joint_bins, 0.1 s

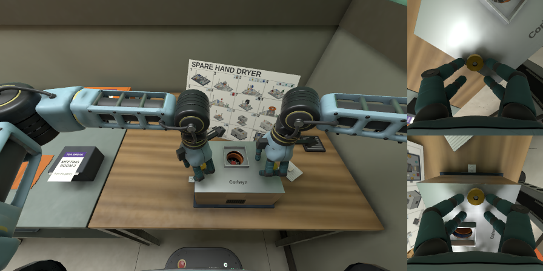R joints 109 58 -111 129 -85 80 67, 371 -187 960, 0 0 -100, -100 -3 0, 36, tips 19 -26 131, 19 26 131, -19 24 131, -19 -25 131. L joints 92 25 -93 115 -89 87 -55, 360 22 959, -1 0 -100, -82 -57 1, 35, tips 19 26 131, 19 -26 131, -19 -25 131, -19 25 131. Torso joints 698. Base. Camera 130 0 1393, 63 1 -78, 1 -100 0

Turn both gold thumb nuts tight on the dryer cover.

127 131 129 131 127 129 87 81 128 128 128 128 128 128 128 128 128 128 128 128 128 126 128 128 128 128 171 80 128 128 128 128 128 128 128 128 128 128 128 128 128 128 128 128
